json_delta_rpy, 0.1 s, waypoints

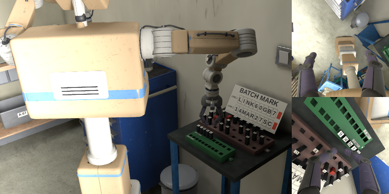R 226 -470 87, 0 1 -100, 9 100 1, 17, tips 0 -17 146, 0 17 146. L 398 98 388, 0 0 -100, 0 -100 0, 126, tips 0 75 146, 0 -74 147. Base. Camera -1059 -342 859, 89 11 -44, 9 -99 -8

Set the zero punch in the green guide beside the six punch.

{"right": {"position": {"x": 36.2, "y": -3.4, "z": 0.7}, "rotation": {"roll": 0.5, "pitch": -0.3, "yaw": -27.3}, "thumb": {"thumb_x": 0.0, "thumb_y": -0.4, "thumb_z": 0.1}, "index": {"index_x": 0.0, "index_y": -0.3, "index_z": -0.1}}, "left": {"position": {"x": -0.3, "y": -0.1, "z": 0.3}, "rotation": {"roll": -0.1, "pitch": -0.1, "yaw": 0.0}}, "base": {"forward": -0.1, "left": 0.2, "turn_left": 0.0}}
